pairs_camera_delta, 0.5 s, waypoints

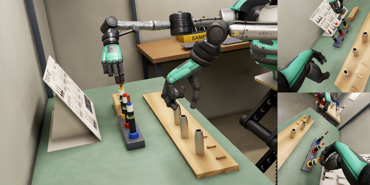R -71 -47 1252, 13 94 32, 5 31 -95, 0, tips 15 40 124, 24 57 125, 6 54 124, -10 40 64, -21 39 58. L 124 32 912, 13 94 32, 94 -2 -34, 34, tips 15 -22 124, 24 -71 125, 6 -71 125, -10 -40 66, -21 -39 59. Base. Camera 519, -12 -94 -32

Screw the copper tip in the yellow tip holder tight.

R: position x=+1 y=+0 z=+0 rotation rx=+3.0 ry=+20.8 rz=+7.0 grip=+1 thumb thumb_x=+1 thumb_y=+9 thumb_z=-3 index index_x=-1 index_y=-5 index_z=-2 middle middle_x=+0 middle_y=-4 middle_z=-2 ring ring_x=+0 ring_y=+0 ring_z=-4 little little_x=+0 little_y=+0 little_z=-4 | L: position x=+0 y=+0 z=+0 grip=+1 thumb thumb_x=+0 thumb_y=+0 thumb_z=+0 index index_x=+0 index_y=+0 index_z=+0 middle middle_x=+0 middle_y=+0 middle_z=+0 ring ring_x=+0 ring_y=-1 ring_z=+0 little little_x=+0 little_y=+0 little_z=-1 | base forward=+0 left=+0 turn_left=+0.0
